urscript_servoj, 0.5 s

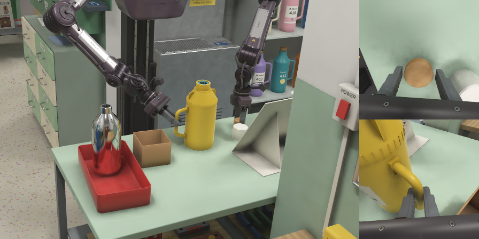R joints 60 48 -119 98 20 -13 68, 497 -78 113, 61 58 -54, 69 -73 0, 13. L joints 79 40 -128 89 -44 -8 -147, 426 248 31, 0 0 -100, 97 -26 0, 57. Torso joints 860. Base. Camera 1995 -845 924, -80 42 -43, 44 90 5
servoj([1.0493, 0.8414, -2.0719, 1.7139, 0.3428, -0.2351, 1.1869]) # right
rq_move(224) # right
servoj([1.3732, 0.7019, -2.2427, 1.5448, -0.7663, -0.1362, -2.5638]) # left
rq_move(124) # left
set_torso([0.860])
set_base([0.000, 0.000, 0.0000])

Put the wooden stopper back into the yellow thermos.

servoj([1.0475, 0.8400, -2.0726, 1.7143, 0.3485, -0.2411, 1.1802]) # right
rq_move(254) # right
servoj([1.3952, 0.7176, -2.2395, 1.5729, -0.7846, -0.1382, -2.5577]) # left
rq_move(179) # left
set_base([0.000, 0.000, -0.0002])
